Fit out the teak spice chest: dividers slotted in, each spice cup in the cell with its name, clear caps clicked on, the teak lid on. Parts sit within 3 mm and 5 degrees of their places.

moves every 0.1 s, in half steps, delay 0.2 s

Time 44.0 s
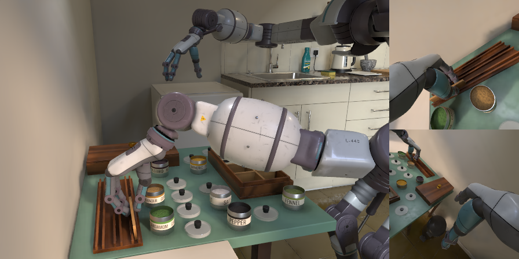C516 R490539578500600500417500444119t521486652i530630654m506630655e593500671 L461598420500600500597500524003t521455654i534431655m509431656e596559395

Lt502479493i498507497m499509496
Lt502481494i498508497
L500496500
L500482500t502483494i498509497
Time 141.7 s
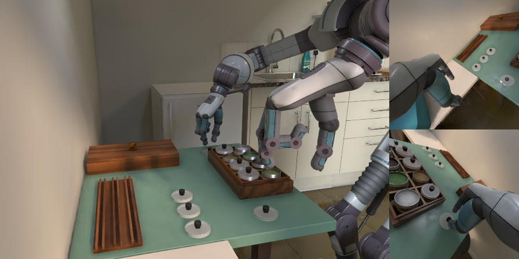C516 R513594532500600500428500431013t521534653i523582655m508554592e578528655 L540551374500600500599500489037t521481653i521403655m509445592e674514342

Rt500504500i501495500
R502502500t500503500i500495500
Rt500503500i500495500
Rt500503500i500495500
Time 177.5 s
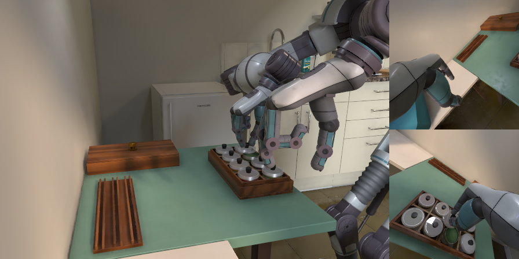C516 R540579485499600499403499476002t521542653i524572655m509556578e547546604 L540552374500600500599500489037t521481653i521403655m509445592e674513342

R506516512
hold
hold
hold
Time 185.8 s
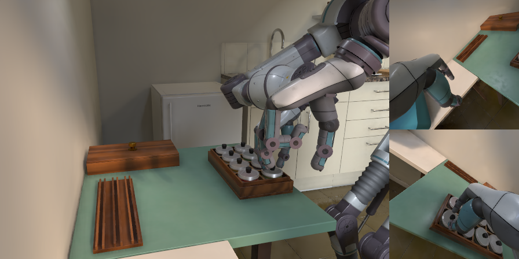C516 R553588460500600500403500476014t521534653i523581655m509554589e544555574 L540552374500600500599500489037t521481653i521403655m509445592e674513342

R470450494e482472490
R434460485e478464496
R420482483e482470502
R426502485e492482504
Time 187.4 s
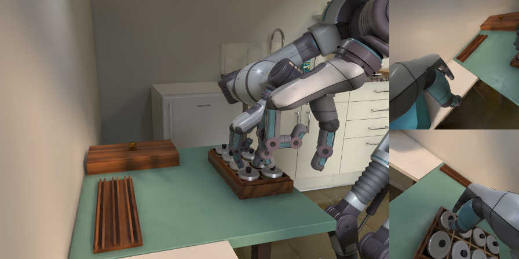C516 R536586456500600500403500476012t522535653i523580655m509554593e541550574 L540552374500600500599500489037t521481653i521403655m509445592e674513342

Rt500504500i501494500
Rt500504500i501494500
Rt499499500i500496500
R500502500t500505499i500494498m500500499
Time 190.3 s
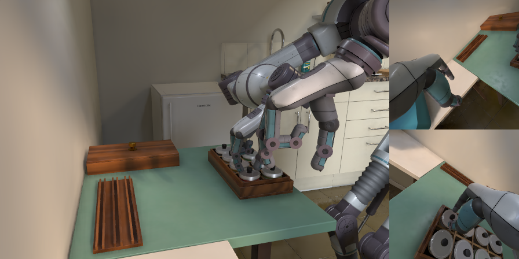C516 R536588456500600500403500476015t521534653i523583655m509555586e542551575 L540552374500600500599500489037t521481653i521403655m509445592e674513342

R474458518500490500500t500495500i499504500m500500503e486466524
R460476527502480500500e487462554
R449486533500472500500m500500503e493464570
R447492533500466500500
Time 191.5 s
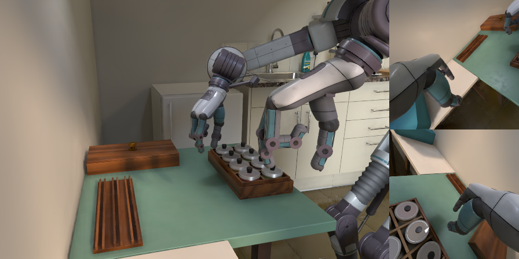C516 R506579475499600501432500427020t521530653i522586655m509555593e541532606 L540551374500600500599500489037t521481653i521403655m509445592e674514342

R433500543500464498500
R433500541498464500500
R433498541498464500500
R435500541498464500500
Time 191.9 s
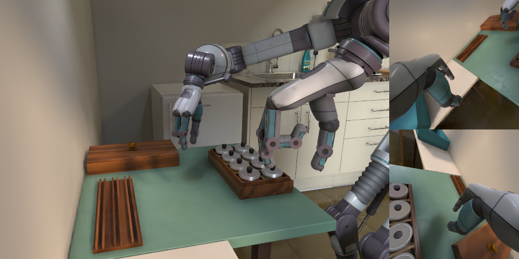C516 R492579483500600501454501411020t521530653i522586655m509555593e542526613 L540552374500600500599500489037t521481653i521403655m509445592e674513342

R435500541500464500500
R435502541500464500500
R433498539500466500500
R435500539502466500500e483492466
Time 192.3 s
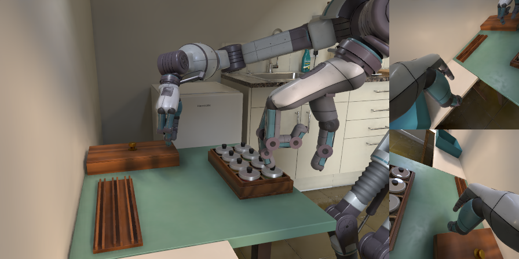C516 R478579492500600500481500402020t521530653i522586655m509555593e542524613 L540551374500600500599500489037t521481653i521403655m509445592e674514342

R433500539502464500500e479488458
R433500541502464500500
R437502539502464500500
R439500537502464502500
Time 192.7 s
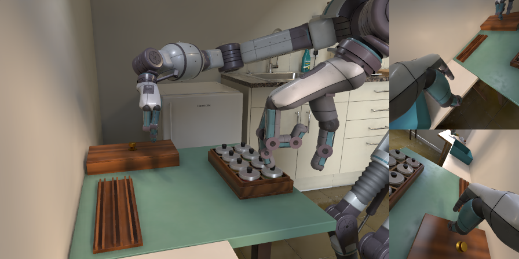C516 R464579501500600499507499400020t521530653i522586655m509555593e538523606 L540552374500600500599500489037t521481653i521403655m509445592e674513342

R448502531504464502500
R454504527504466502500
R456506525504474500500
R460508525504486500500
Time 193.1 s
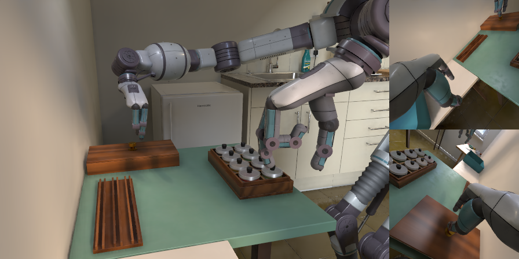C516 R452579509500600499534499406020t521530653i522586655m509555593e533521593 L540551374500600500599500489037t521481653i521403655m509445592e674514342

R476512516504494502500
R490512506
hold
hold
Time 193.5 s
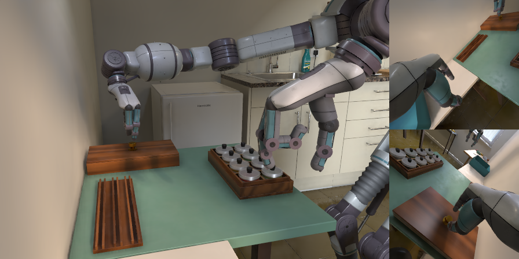C516 R445581513500600499543499410020t521530653i522586655m509555593e530518580 L540552374500600500599500489037t521481653i521403655m509445592e674514342

R500500500
R500502500500500500500
hold
R500500500
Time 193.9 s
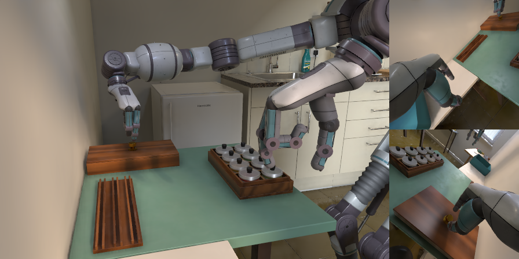C516 R445582513500600500543500410020t521530653i522586655m509555593e530519580 L540552374500600500599500489037t521481653i521403655m509445592e674514342

hold
hold
R502512496
R504526494
R502532496
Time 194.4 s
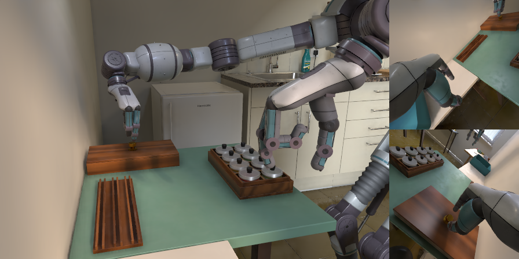C516 R445582513500600500543500410020t521530653i522586655m509555593e530519580 L540552374500600500599500489037t521481653i521403655m509445592e674514342

R498528498t500501500i500499500
R500522500t500505500i500496500
R500514500e500498498
R500504502t500504500i500496500
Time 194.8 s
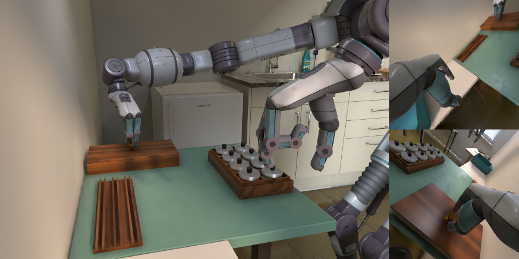C516 R446588512500600500543500410020t521530653i522586655m509555593e530521578 L540552374500600500599500489037t521481653i521403655m509445592e674514342

Rt500503500i500496500
Rt500503500i500496500
Rt500503500i500496500
Rt500498500i500495500
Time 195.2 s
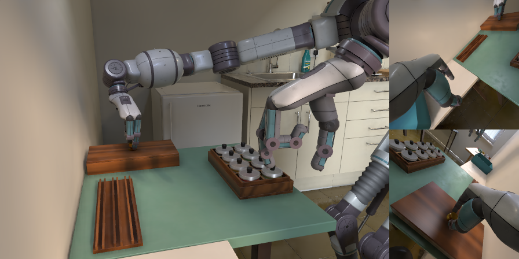C516 R446589513500600500543500410013t521535653i523581655m509555593e530521578 L540552374500600500599500489037t521481653i521403655m509445592e674513342

Rt500504499i500496499
Rt501513496i502488496m500500497
Rt502522494i503481493m500499496
Rt502523493i503479493m500499496
Rm500500496
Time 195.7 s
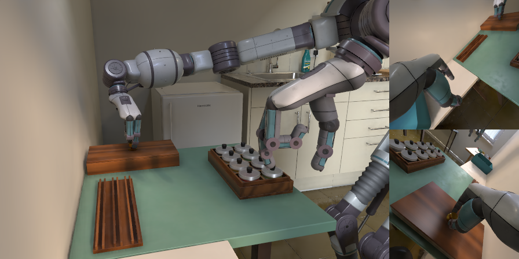C516 R446589513500600500543500410009t521537653i524577654m509555591e530521578 L540552374500600500599500489037t521481653i521403655m509445592e674514342

R500494500m500500496
R500472500m500500496
R502442498m500500496
R506410498
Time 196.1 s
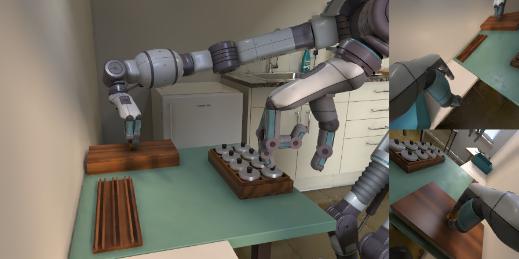C516 R446589513500600500543500410008t521537653i523577655m509554586e530521578 L540552374500600500599500489037t521481653i521403655m509445592e674514342

R512398496500502500500t504522493i504479492m500500496
R528420490500510500500e505476554
R548456483500520498500m500501497e517496574
R556482483498530498500e525512586
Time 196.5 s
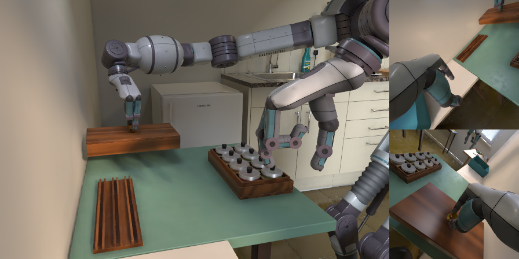C516 R447570512499600500542501409008t520538653i524577655m509554581e530516584 L540551374500600500599500489037t521481653i521403655m509445592e674513342

R556490481498536500500e527514582
R562496479498538500500e531514580
R566496475496538500500e531510572
R570498475496536498500e531506566
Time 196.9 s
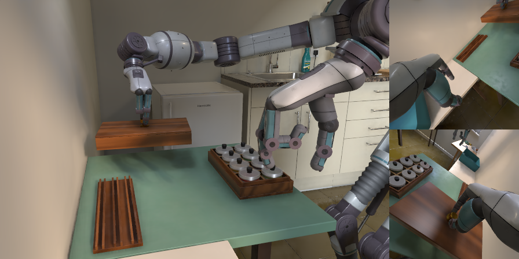C516 R459567508499600502520502402008t520537653i525577654m509555579e534516600 L539552374500600500599500489037t521481653i521403655m509445592e674513342

R572498473496536498500
R572500473498538500500
R572498475498538500500
R572496475498536500500
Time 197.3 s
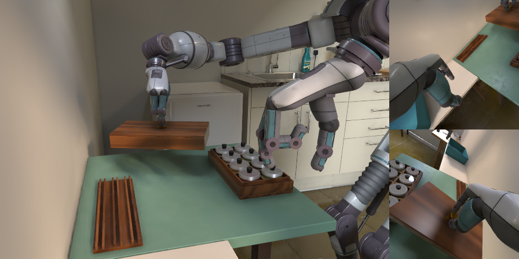C516 R474567502500600501492501400008t520537653i525577654m509555579e540517615 L540552374500600500599500489037t521481653i521403655m509445592e674513342

R572498473498536500500t505522493i502480493m500501499
R570500473498538500500e510496520
R570498473498538498500e506496512
R570498475498536498500
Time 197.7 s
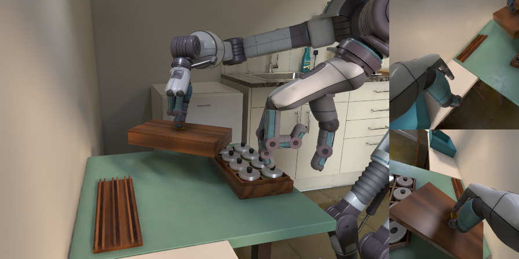C516 R489566496499600501464501407009t521537653i524577654m509556579e545517623 L540552374500600500599500489037t521481653i521403655m509445592e674513342

R570496475500536500500
R572500475500536500500
R570498473500536500500
R568498473500538500500
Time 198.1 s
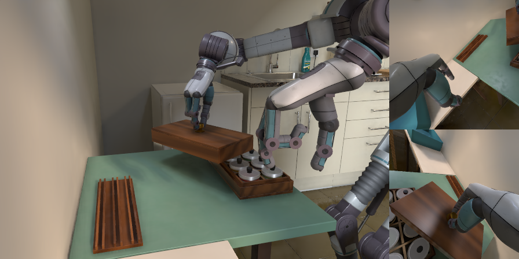C516 R505567491500600501439500420009t522537653i524577654m509556578e546518624 L540552374500600500599500489037t521481653i521403655m509445592e674513342

R566498475500538500500e483516458
R558498477502536498500
R552498479502534498500
R548500483502528500500
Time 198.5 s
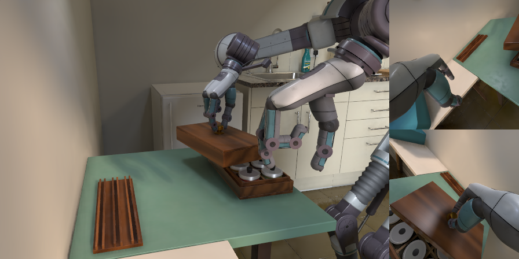C516 R519566485499600500420499441009t522537653i524577654m509556578e543522618 L540552374500600500599500489037t521481653i521403655m509445592e674514342

R542502485502520500500
R530502488502510500500
R518504494
hold
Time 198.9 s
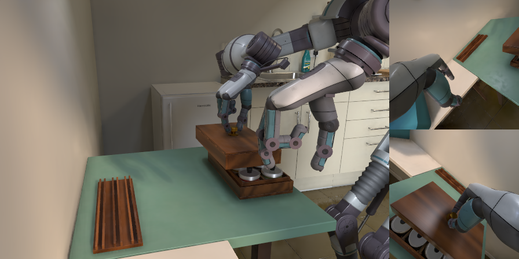C516 R529567482500600500410500457009t522537653i524577654m509556578e540527608 L540552374500600500599500489037t521481653i521403655m509445592e674513342

hold
R500498500
hold
hold
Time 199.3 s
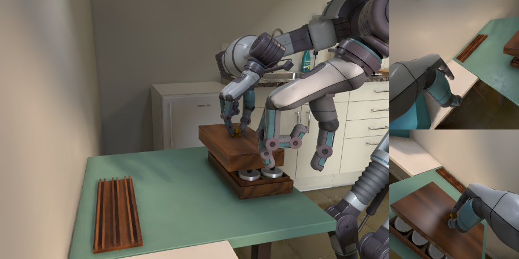C516 R530567481500600501410500457009t522537653i524577654m509556578e540528607 L540552374500600500599500489037t521481653i521403655m509445592e674513342

hold
R522500504e500498500
R542506509e502504502
R542520509500500498500e506514504
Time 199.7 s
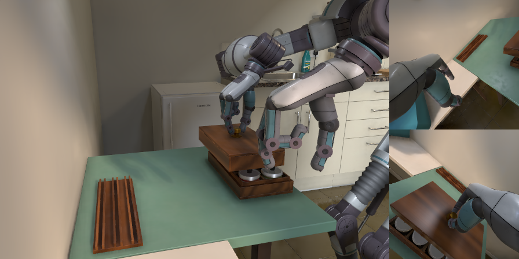C516 R530568481500600501410500457009t522537653i524577654m509556578e540528606 L540552374500600500599500489037t521481653i521403655m509445592e674513342

R528532506e510520504
R512534504e510518504
R504532502e508514504
R500524500
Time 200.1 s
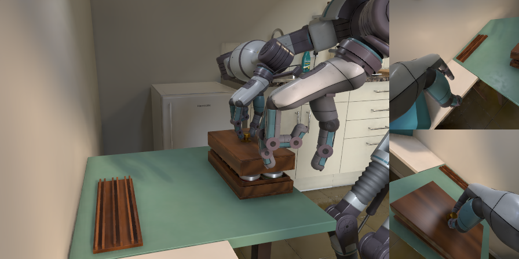C516 R538573483500600501410501457009t522537653i524577654m509556578e541531607 L540551374500600500599500489037t521481653i521403655m509445592e674513342

R500514500
R502512500
R502510500
R500506500
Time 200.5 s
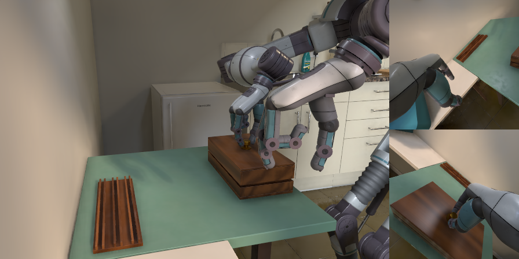C516 R538578483501600501410501457009t522537653i524577654m509556578e543533608 L540552374500600500599500489037t521481653i521403655m509445592e674513342

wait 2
R500502500t501511497i502489497
Rt500499500i500499500
Ri500501500
hold
Rt501500500i500501500
Rt500499500
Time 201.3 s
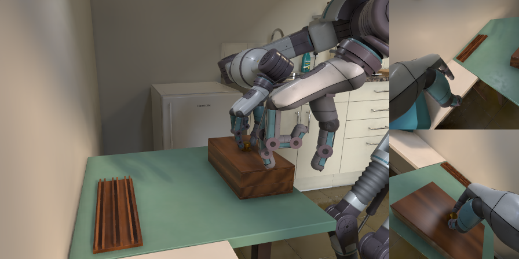C516 R538580483501600501410501457012t522535653i523579655m509556578e543535608 L540552374500600500599500489037t521481653i521403655m509445592e674513342

Rt500495500i499505500m500500501
Rt500494500i499507500m500499506
Rt499496500m500500507
Ri500502500m500500507
R500488500m500499504
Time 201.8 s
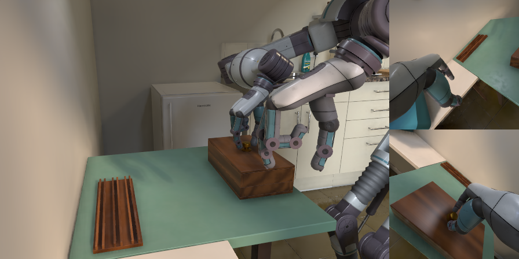C516 R538580483501600501410501457019t522530653i523585655m509555582e543535608 L540552374500600500599500489037t521481653i521403655m509445592e674513342

R500466500t500501500m499500503
R498444506m499500503e488470500
R496426518e488456510
R491424536t500496500i499504500m500500503e498452530
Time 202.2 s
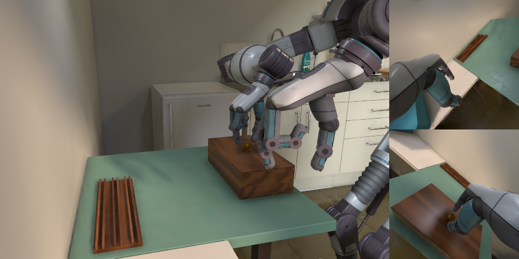C516 R538575483501600501410501457020t521530653i523586655m509555588e543533608 L540552374500600500599500489037t521481653i521403655m509445592e674513342

R487434556t500492500i499507500e511452554
R483444572t500490501i499509500m500500502
R481452580t500493500m500499502
R481454580t500497500
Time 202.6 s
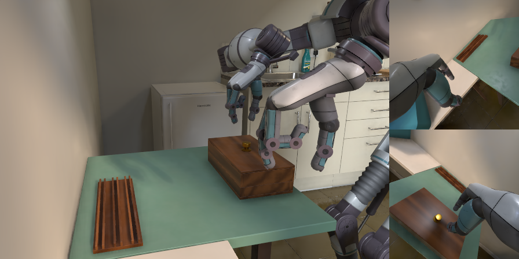C516 R536560492500600501410501457028t521525653i522591655m508555591e542524615 L540552374500600500599500489037t521481653i521403655m509445592e674513342

R481458576e543456579
R485464566502500500500
R489472548
R492484528
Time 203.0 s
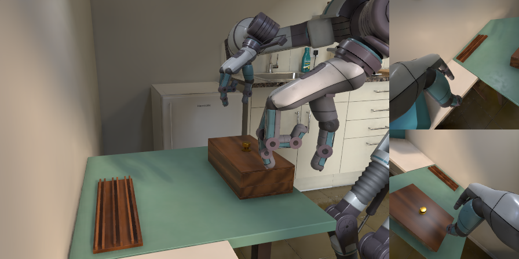C516 R532550509500600501410500457034t521520653i522596655m508554593e551515633 L540552374500600500599500489037t521481653i521403655m509445592e674513342

R496494512
hold
hold
hold
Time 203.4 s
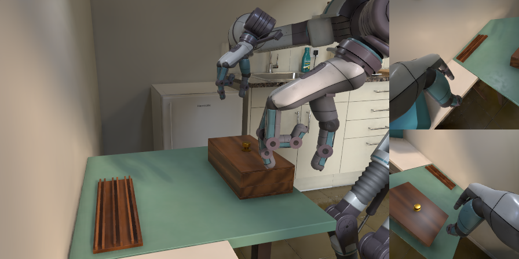C516 R531547515500600501410501457034t521520653i522596655m508554593e556511640 L540552374500600500599500489037t521481653i521403655m509445592e674514342

hold
hold
hold
hold
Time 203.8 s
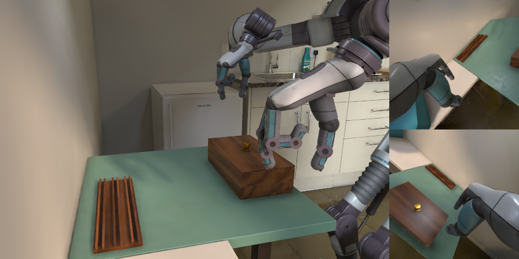C516 R531547515500600501410501457034t521520653i522596655m508554593e556511640 L540552374500600500599500489037t521481653i521403655m509445592e674514342

hold
hold
hold
hold
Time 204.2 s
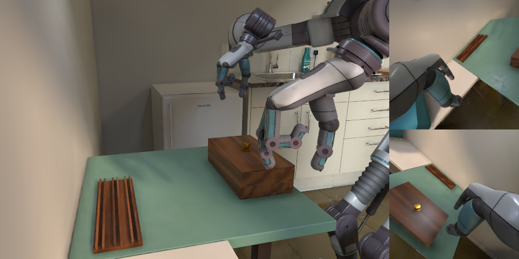C516 R531547515500600501410501457034t521520653i522596655m508554593e556511640 L540552374500600500599500489037t521481653i521403655m509445592e674514342

done
